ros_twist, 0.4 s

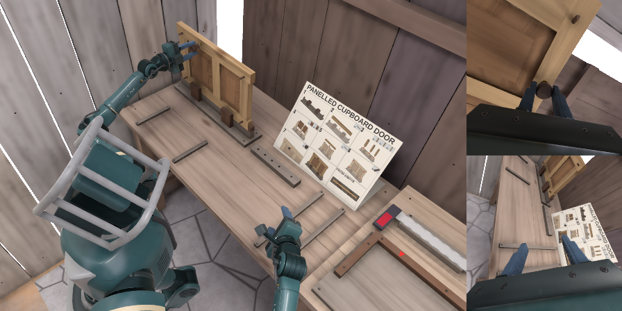R 462 10 224, 16 87 -46, 53 32 79, 67. L 334 777 320, 87 48 0, -12 22 97, 30. Base. Camera 206 -525 1170, 14 64 -75, 98 -21 1

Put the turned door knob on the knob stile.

right_twist: {linear: {x: 0.000, y: 0.000, z: 0.000}, angular: {x: 0.00, y: 0.00, z: 0.00}}
right_gripper: {position: 0.067}
left_twist: {linear: {x: 0.015, y: 0.007, z: 0.001}, angular: {x: 0.01, y: 0.02, z: 0.00}}
left_gripper: {position: 0.021}
cmd_vel: {linear: {x: 0.000, y: 0.000}, angular: {z: 0.000}}
